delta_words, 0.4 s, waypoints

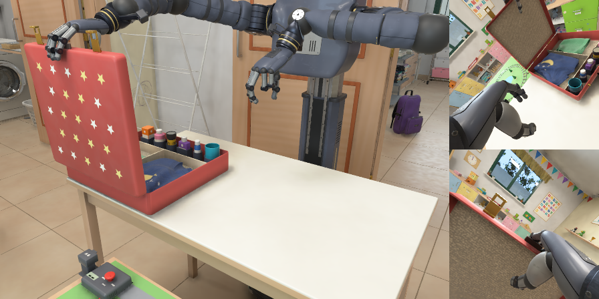R -371 146 909, -30 86 -41, -52 -50 -69, 71, tips 15 4 125, 21 90 125, 4 90 126, -13 90 121, -28 92 108. L 110 256 997, 0 100 0, 85 0 53, 55, tips 15 -12 125, 24 -81 125, 6 -82 125, -10 -41 66, -22 -39 59. Base. Camera 533, 0 38 92, 100 0 0

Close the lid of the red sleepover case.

R right 6 down 2 away 8 tipaway 1 close 1t500500500i501498500m500500500r500500500l500500500 L right 0 tipaway 0 open 1t500500500i500500500m500501500r500500500l501500499 B500500501
